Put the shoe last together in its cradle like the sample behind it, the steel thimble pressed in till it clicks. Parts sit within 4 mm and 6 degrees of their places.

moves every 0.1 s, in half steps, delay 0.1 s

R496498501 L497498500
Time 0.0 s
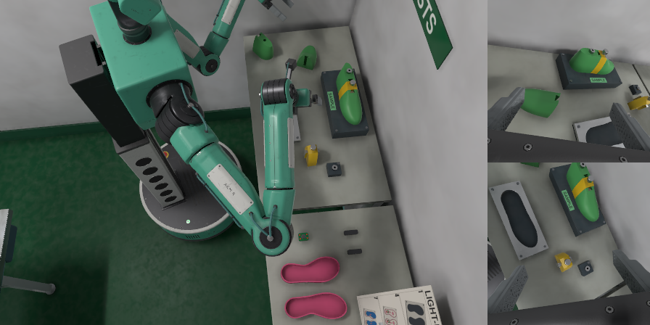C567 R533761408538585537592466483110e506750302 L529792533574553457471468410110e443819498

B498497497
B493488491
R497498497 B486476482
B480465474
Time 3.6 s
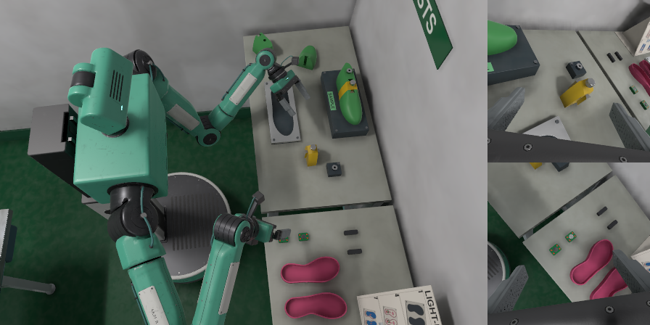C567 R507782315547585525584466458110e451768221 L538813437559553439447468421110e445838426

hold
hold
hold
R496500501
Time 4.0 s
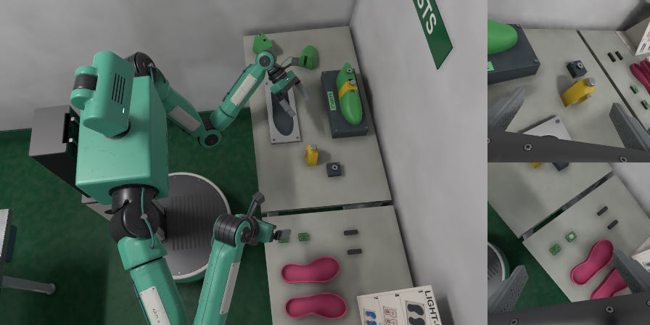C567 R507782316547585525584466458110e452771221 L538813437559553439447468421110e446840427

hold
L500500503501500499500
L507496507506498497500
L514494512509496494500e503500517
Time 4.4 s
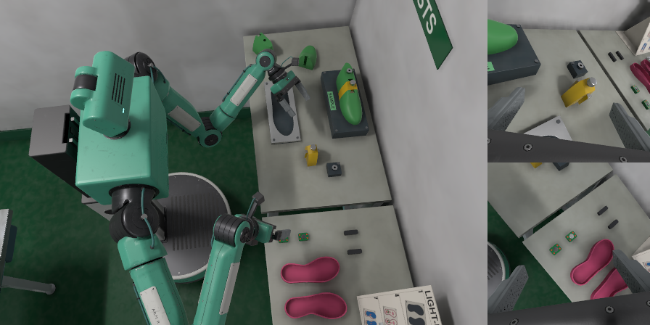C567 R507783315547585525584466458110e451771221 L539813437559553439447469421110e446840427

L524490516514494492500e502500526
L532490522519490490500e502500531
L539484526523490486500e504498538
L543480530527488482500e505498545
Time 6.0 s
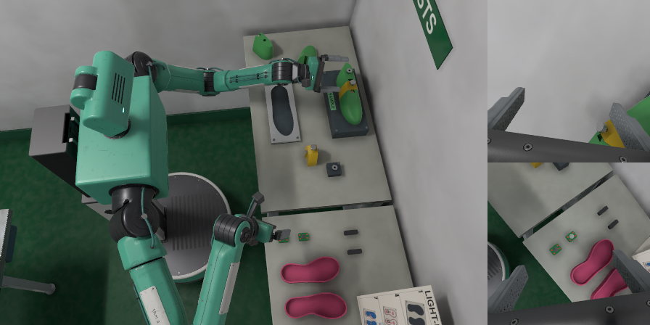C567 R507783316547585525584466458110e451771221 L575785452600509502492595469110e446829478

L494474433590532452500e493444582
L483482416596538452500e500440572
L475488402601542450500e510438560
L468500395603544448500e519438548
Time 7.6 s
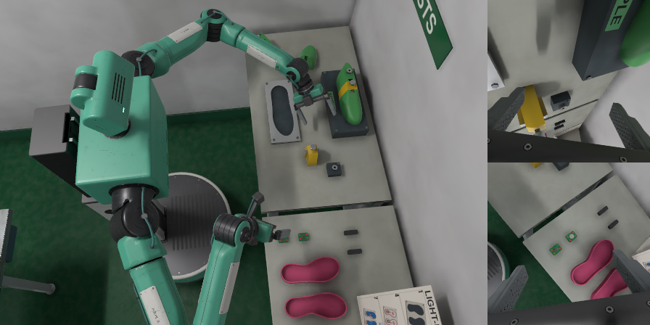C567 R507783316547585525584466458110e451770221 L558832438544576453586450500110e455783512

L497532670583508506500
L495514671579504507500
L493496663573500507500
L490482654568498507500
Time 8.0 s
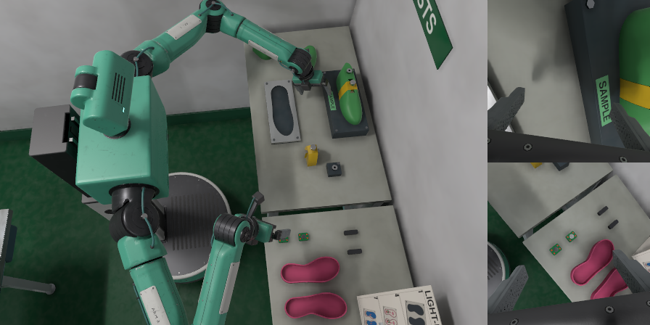C567 R507783316547585525584466458110e451770221 L557839474539592502588464467110e455774515

L486470641562496507500
L485464626555494508500
L484462607547492508500e503476503
L484462590539494506500e503476503
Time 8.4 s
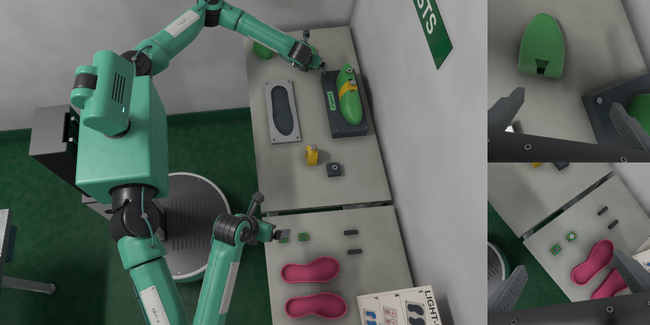C567 R507783316547585525584466458110e451770221 L555833503532585542590486459110e454769517

L486466572532494505500
L486470555525494503500
L491476539518496502500
L492486524513498502500
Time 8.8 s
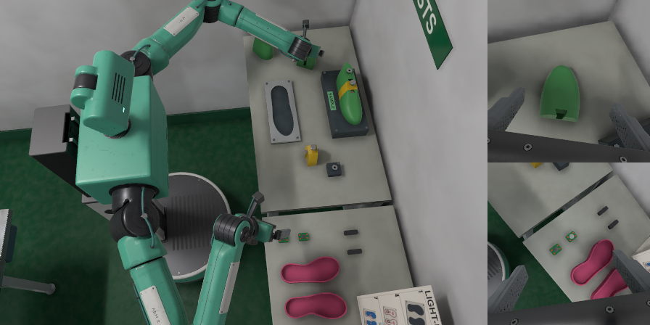C567 R507783316547585525584466458110e451771221 L552826517527574561592498461110e453764518

L496494510
hold
hold
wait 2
L497496497
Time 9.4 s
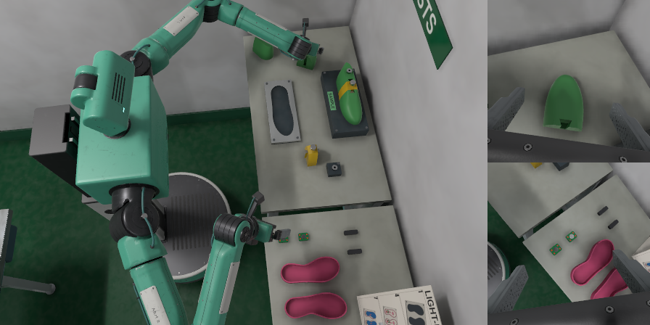C567 R507783316547585525584466458110e451771221 L551825520526572564592500462110e453764518

hold
hold
L497498500
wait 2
L500512503497500500500
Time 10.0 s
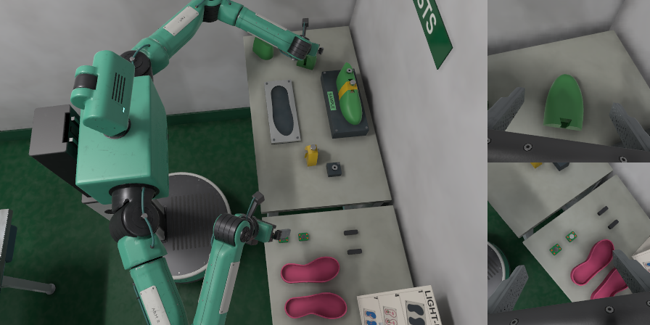C567 R507783316547585525584466458110e451771221 L551825519526572564592500462110e453764518

L501530504493500501500
L506556509489500505500
L508576511483500508500
L508582514486500505500
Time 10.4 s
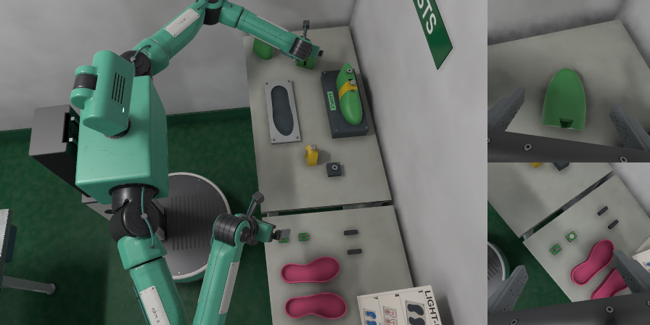C567 R506783316547585525584466458110e451771221 L552834521524576560592500462110e454766517

L505576514
L503556511
L500534508
L500514503
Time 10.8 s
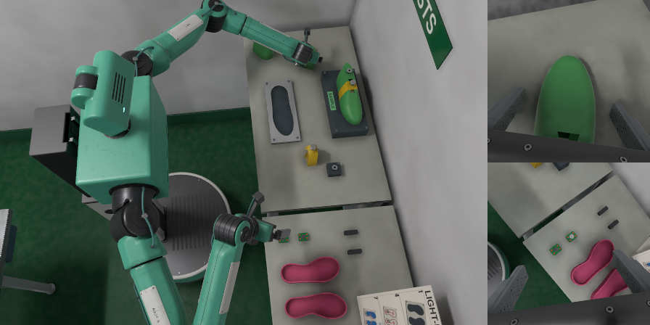C567 R507783316547585525584466458110e451771221 L554848524523580556593500462110e456773514

L499506501
hold
L497498500500500500460
L499496499500500500460
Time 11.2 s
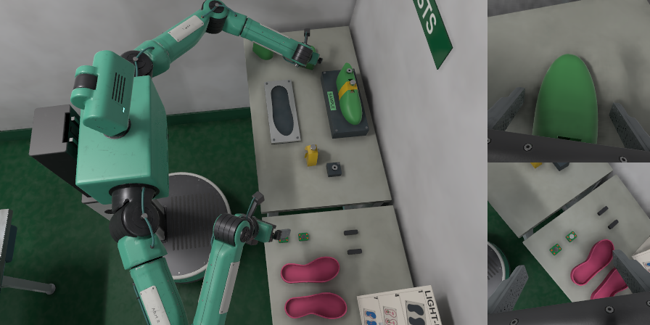C567 R507783316547585525584466458110e451771221 L554850524523580556592500462109e456774514

L499498499500500500460
L499498499500500500490
L497498500500500500490
L497498500500500500490
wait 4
L499480499500504500500e500486503
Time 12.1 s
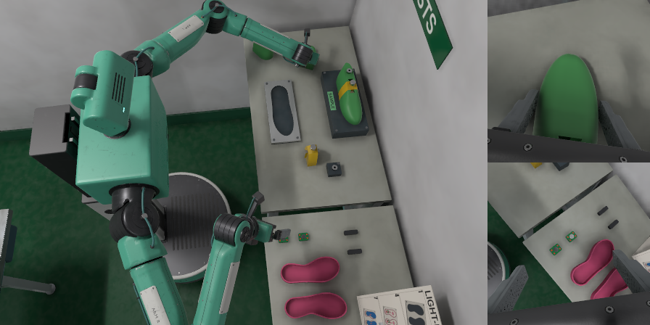C567 R507783316547585525584466458110e451771221 L554850524523580556592500462077e456774514

L500462497500512500500
L500448494499524499500
L499448487499532499500
L497450483500536500500
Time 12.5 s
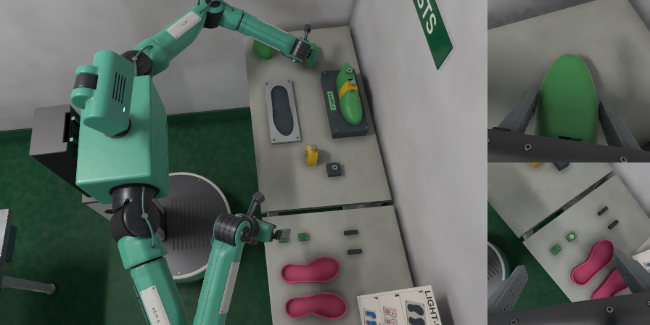C567 R507783316547585525584466458110e451770221 L554843523530580552587500451077e454770517

L496454476500538500500
L495460472500538500500
L491466467500538500500
L489470463501538499500
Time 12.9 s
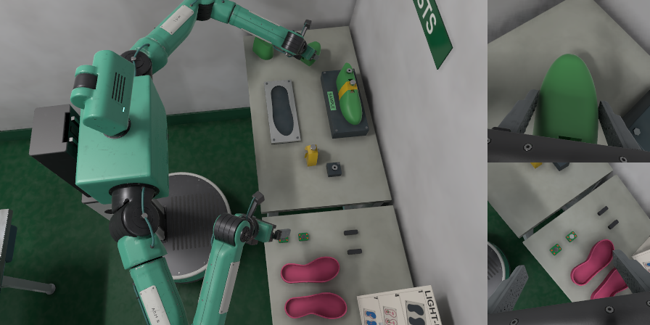C567 R507783316547585525584466458110e451770221 L554834518543580542570500429077e446766522

L489476460501538499500
L489480460500538500500
L488484459499540501500e480488511
L487486457499540499500e480484511
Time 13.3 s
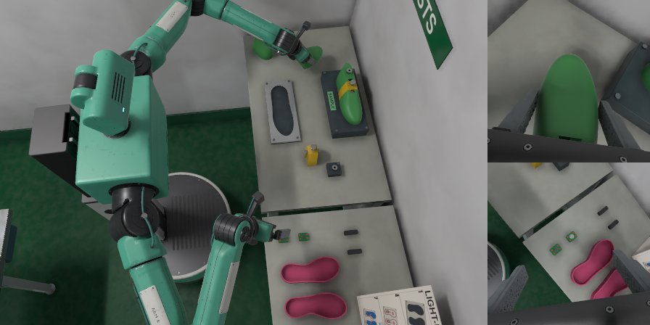C567 R507783316547585525584466458110e451770221 L552830510553580529548500412077e439763526

L487488457499538499500
L485490459500538500500
L485492459500538500500
L485494459500538500500
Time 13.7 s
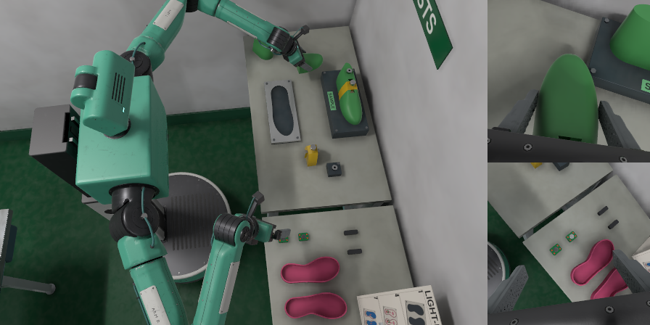C567 R507783316547585525584466458110e451771221 L549829501559580513521500402077e435761528

L487496457500538500500
L485498459500538500500
L485498459499538499500
L484498460499538499500
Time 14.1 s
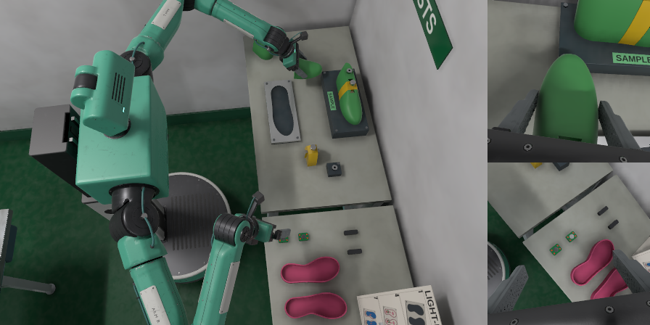C567 R507783316547585525584466458110e451771221 L547829492560580496493500400077e432760529

L482498459500538500500
L482500459500538500500
L484502457500540500500
L482502459500540500500e509496497
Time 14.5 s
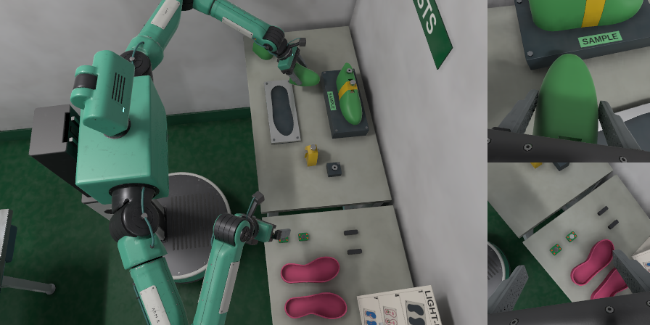C567 R507783316547585525584466458110e451771221 L543829483556580479465500406077e430760530

L482502459500538500500
L481504460500538500500
L480506459500540500500
L480506459500540500500
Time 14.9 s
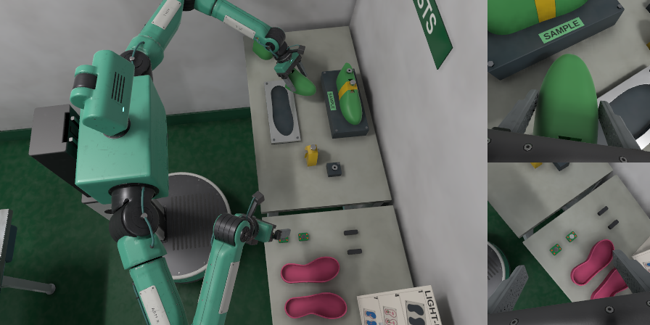C567 R507783316547585525584466458110e451770221 L540831475548580464440499420077e432760529

L481506457499538499500
L480506459500538497500
L480508459501538499500
L480508459500538500500
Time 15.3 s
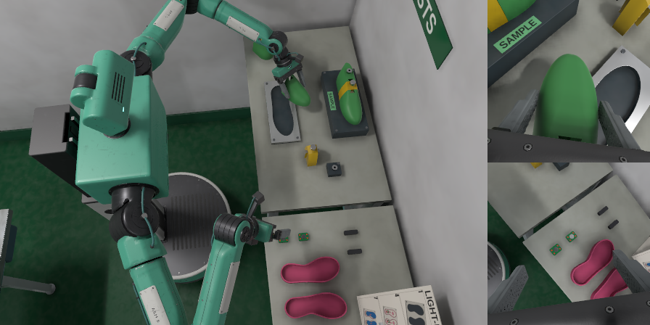C567 R507783316547585525584466458110e451770221 L536833466536580452420500440077e434763528

L477512459500540500500
L477514459500540500500
L478514457500538500500
L478516457500538500500
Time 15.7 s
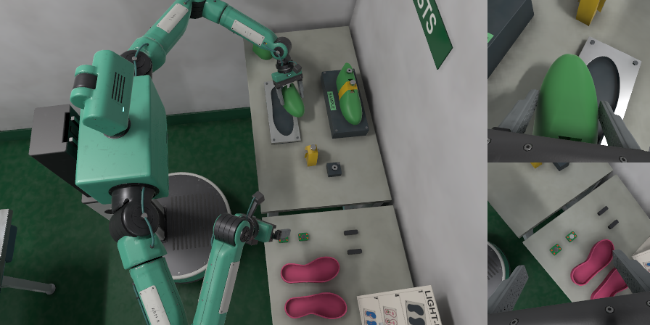C567 R507783316547585525584466458110e451770221 L532836457521580444406500465077e439766526

L478518460499536499500e533510482
L482518470499528499500e529510484
L488516481500520500500
L493506490500512500500
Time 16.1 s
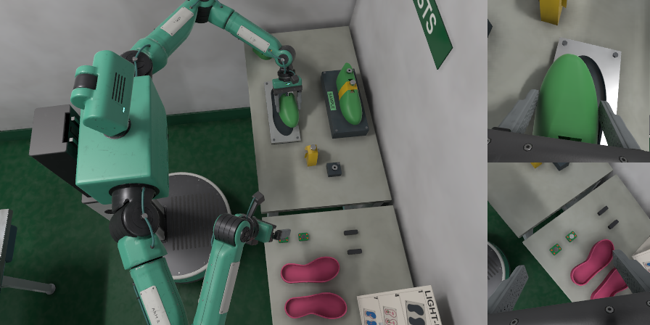C567 R507783316547585525584466458110e451771221 L529840450507580440401500488077e444769522

L496500499
hold
hold
L485500487
L474506475500498500500
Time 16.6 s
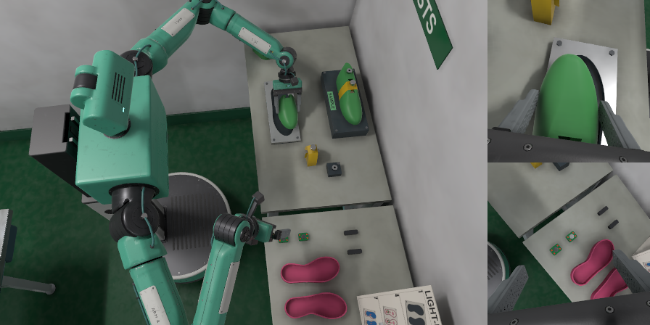C567 R507783316547585525584466458110e451770221 L528841449505580440400500492077e446770521

L474512475
L482514484
L490518493
L497520497
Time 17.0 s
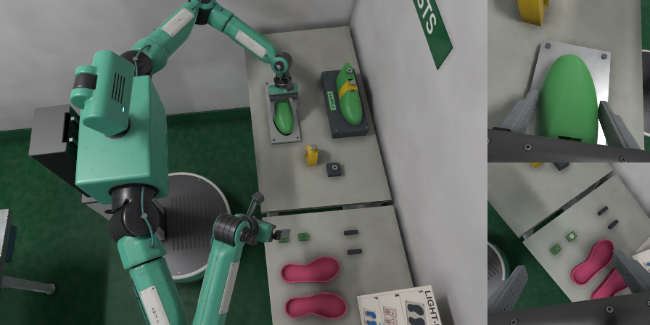C567 R506783316547585525584466458110e451770221 L524844445506580440400500491077e445771522

L499518499
L497514500
L497506500
hold
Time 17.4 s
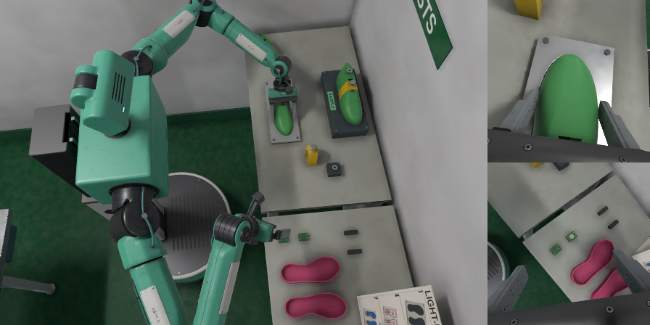C567 R507783316547585525584466458110e451770221 L524848444506580440400500491077e445773521

L497500500500500500500
hold
L497500500500500500518
hold
L499498499
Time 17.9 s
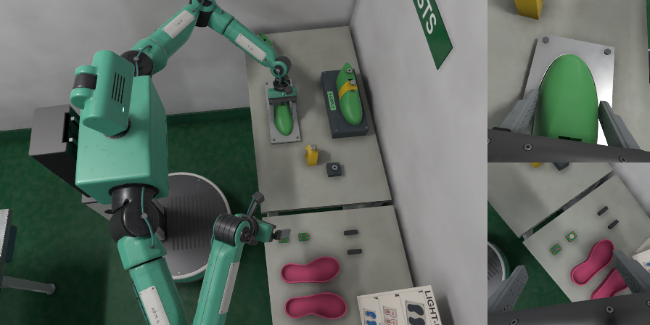C567 R507783316547585525584466458110e451770221 L523848444506580440400500491084e445773521

hold
hold
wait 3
L499480501500496500500
L500462503500490500506
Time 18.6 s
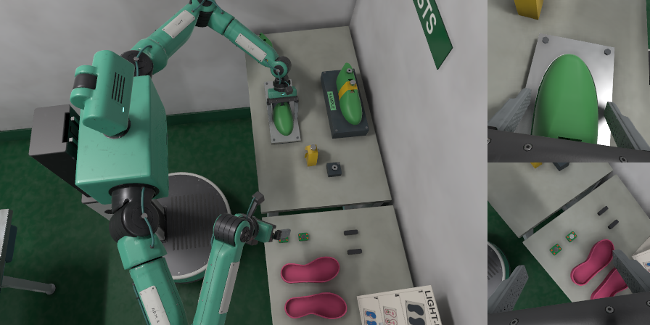C567 R507783316547585525584466458110e451770221 L524848444506580440400500491095e445773521

L501456507501480499500
L501460513503470500500
L500462520501464501500
L500466525501462501500
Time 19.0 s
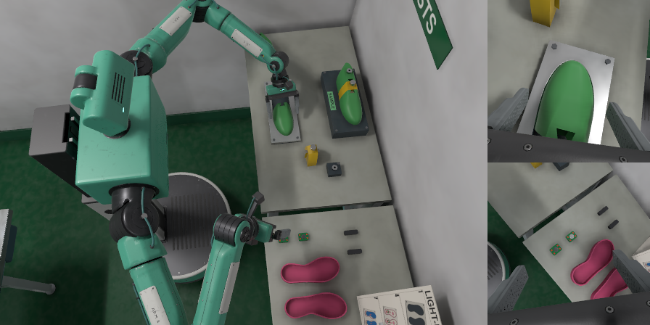C567 R507783316547585525584466458110e451770221 L524841446514580442403501477101e441769524

L499468528500462500500
L499472528500462500500
L499474531500462500500
L499478534501462501500e477476511
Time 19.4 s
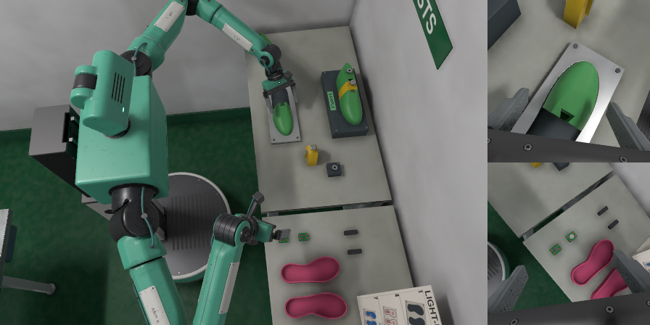C567 R507783316547585525584466458110e451770221 L524834451529581448413500451101e434764528

L498480532501462501500
L499480531503462500500
L497482534501462501500
L497482534501462501500
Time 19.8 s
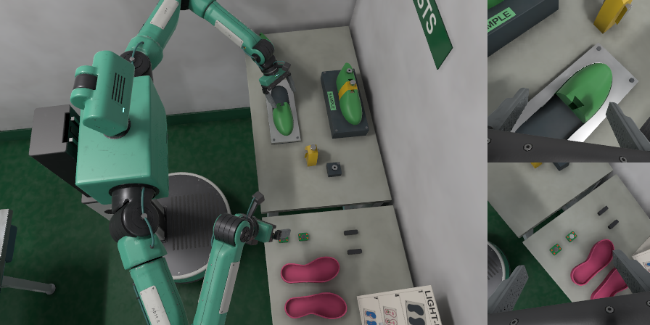C567 R507783316547585525584466458110e451771221 L524830458542581459430500429101e428760531

L498484535501462501500
L498484535500462500500
L497486534500462500500
L497486534501462501500
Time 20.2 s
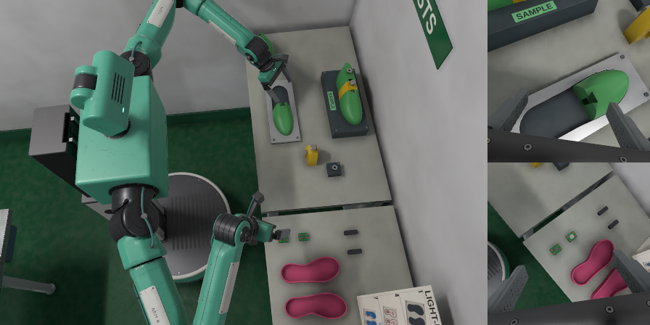C567 R507783316547585525584466458110e451771221 L524827466551582473452500412101e423759532

L495488532501462501500
L495488535500460500500
L494488534500462500500
L494488534500462503500
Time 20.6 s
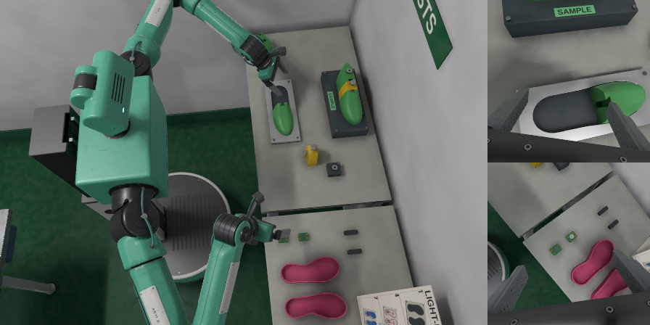C567 R507783316547585525584466458110e451771221 L523824473556582488478500402101e420759533

L494490534500462503500
L494490534501462501500
L494490534500462500500e509494497
L494490534500462500500
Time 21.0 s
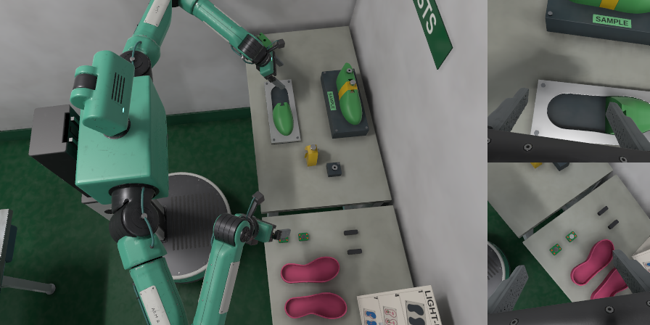C567 R507783316547585525584466458110e451771221 L522822481556583504506500400101e419759533

L494490534501462501500
L491492534500462503500
L492492535499462501500
L492492535500462500500
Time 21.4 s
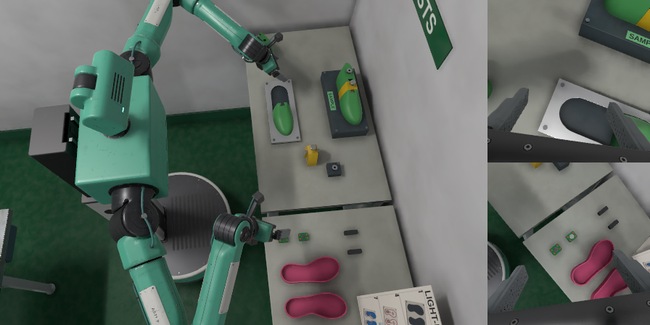C567 R507783316547585525584466458110e451771221 L521821488552583519534500406101e420758533

L491492534501462501500
L490492532501462501500
L490492532499462501500
L491494534499462501500
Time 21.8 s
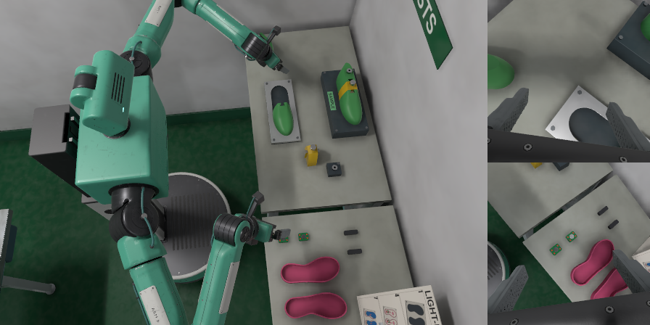C567 R507783316547585525584466458110e451771221 L520819495544584532558500419101e422758532

L491494534500462500500
L490494532500462500500
L488494534500462500500e516494496
L488496534499462501500
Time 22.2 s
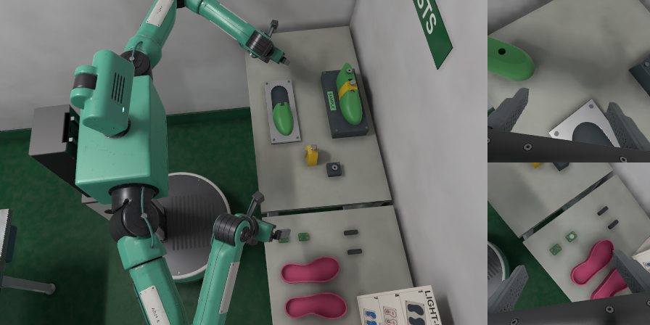C567 R507783316547585525584466458110e451771221 L518819502533584542579500438101e425759532

L490496532499462501500
L490496532500464500500
L488498534500462500500
L488498534499462501500
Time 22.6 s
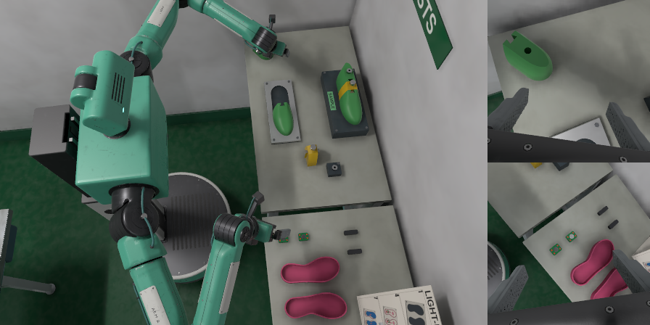C567 R507783316547585525584466458110e451771221 L516818509520585549592500462101e427758531

L488498534499462501500
L488498531500462500500
L488500531500462500500
L488502534500462500500
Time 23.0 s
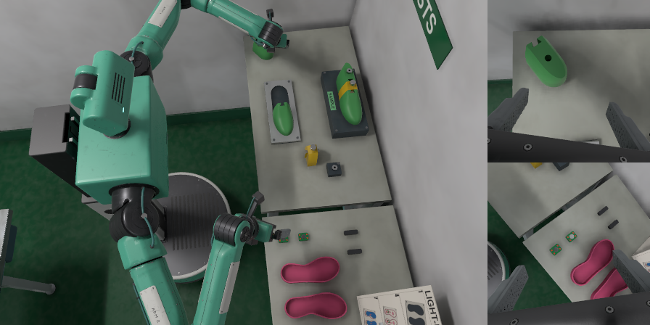C567 R507783316547585525584466458110e451771221 L514818517506585552599500489101e429759530

L488504534500462500500
L488504534500462500500
L488506534499464499500
L487510532499464499500e514502495
